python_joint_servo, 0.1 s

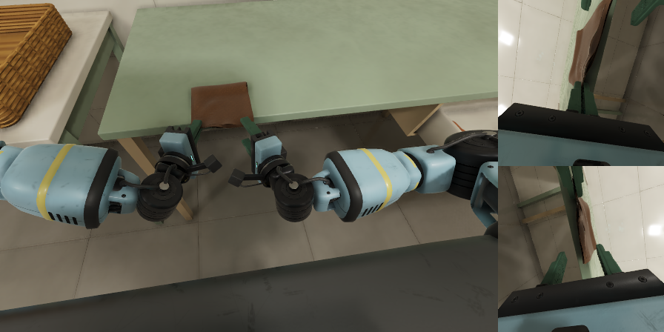R joints 98 34 -101 122 -26 -74 9, 547 -50 798, 94 30 -16, 16 0 99, 56. L joints 122 29 -124 120 -18 -76 31, 578 68 806, 94 -29 -17, -18 -1 -98, 3. Torso joints 294. Base. Head -8 58. Camera 216 -10 1180, 52 -7 -85, -14 -99 0
right.servo_j([1.707, 0.594, -1.762, 2.133, -0.447, -1.300, 0.164])
right.gripper.move(0.056)
left.servo_j([2.126, 0.512, -2.168, 2.087, -0.311, -1.324, 0.541])
left.gripper.move(0.003)
torso.move(0.294)
base.move(0.000, 0.000, 0.000)
head.move(-0.140, 1.014)

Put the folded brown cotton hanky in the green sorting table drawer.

right.servo_j([1.708, 0.594, -1.761, 2.131, -0.446, -1.297, 0.165])
right.gripper.move(0.053)
left.servo_j([2.126, 0.513, -2.167, 2.087, -0.308, -1.322, 0.541])
left.gripper.move(0.002)
head.move(-0.139, 1.012)
